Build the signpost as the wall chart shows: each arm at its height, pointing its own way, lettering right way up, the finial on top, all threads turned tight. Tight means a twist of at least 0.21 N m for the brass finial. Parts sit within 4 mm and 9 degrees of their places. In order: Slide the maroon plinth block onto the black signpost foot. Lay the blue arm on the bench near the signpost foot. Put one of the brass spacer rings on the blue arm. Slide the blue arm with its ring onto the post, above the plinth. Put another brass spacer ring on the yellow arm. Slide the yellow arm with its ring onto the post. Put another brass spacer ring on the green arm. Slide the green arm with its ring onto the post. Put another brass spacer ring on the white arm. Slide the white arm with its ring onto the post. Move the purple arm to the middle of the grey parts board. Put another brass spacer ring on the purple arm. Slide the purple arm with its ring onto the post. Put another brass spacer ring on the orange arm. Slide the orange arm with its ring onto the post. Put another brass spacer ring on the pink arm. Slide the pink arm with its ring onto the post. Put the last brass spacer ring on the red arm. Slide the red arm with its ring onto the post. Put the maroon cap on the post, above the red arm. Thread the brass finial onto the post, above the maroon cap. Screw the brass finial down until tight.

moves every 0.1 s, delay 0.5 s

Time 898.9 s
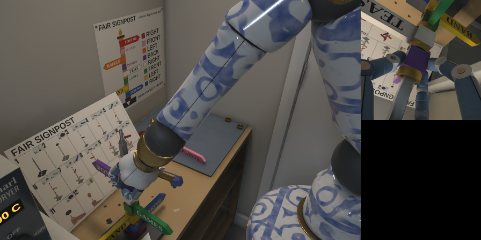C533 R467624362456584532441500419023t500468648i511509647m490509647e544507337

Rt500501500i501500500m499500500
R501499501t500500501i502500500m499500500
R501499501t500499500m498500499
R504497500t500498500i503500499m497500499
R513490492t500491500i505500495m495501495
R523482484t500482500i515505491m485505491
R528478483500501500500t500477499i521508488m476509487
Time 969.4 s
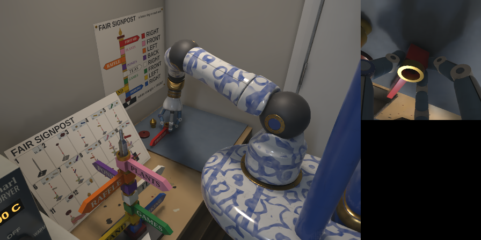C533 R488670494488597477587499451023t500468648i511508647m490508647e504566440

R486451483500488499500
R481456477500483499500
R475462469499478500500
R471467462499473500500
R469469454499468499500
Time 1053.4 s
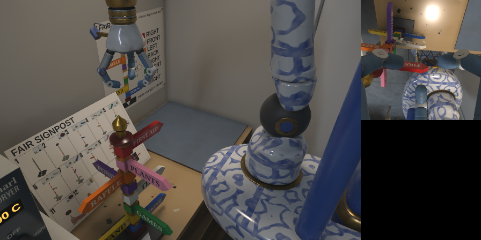C533 R469571398501600499584500554050t500467634i529516634m472517633e547498383

hold
hold
hold
hold
hold
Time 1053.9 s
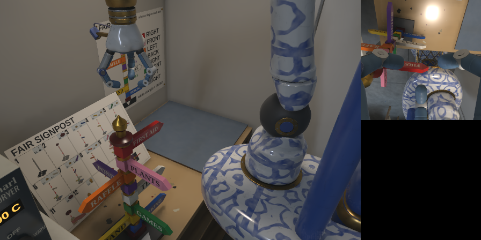C533 R469571398501600499584500554050t500467634i529516634m472517633e547498383

done
